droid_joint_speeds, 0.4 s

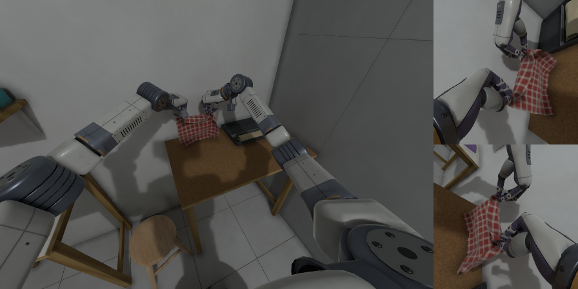R joints 65 31 -27 67 70 -70 -53, 753 -258 190, 46 1 -89, 47 85 25, 0, tips 15 34 124, 21 47 125, 4 48 126, -13 47 122, -28 49 109. L joints 86 0 -71 56 54 -49 1, 751 -122 203, 46 -1 -89, -56 77 -30, 0, tips 16 -40 123, 21 -54 126, 4 -52 124, -12 -48 122, -27 -50 109. Torso joints 517. Camera 129 -34 520, 71 -31 -63, -40 -92 0

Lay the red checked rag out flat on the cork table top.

[-0.20, 0.19, 0.03, 0.47, 0.03, -0.22, 0.41, 1.00, 0.000, 0.000, 0.000, 0.000, 0.000, 0.000, 0.000, 0.000, 0.000, 0.000, 0.000, 0.000, 0.000, 0.000, 0.000, -0.06, 0.17, 0.00, 0.50, -0.03, -0.35, 0.37, 1.00, 0.000, 0.000, 0.000, 0.000, 0.000, 0.000, 0.000, 0.000, 0.000, 0.000, 0.000, 0.000, 0.000, 0.000, 0.000, 0.001]
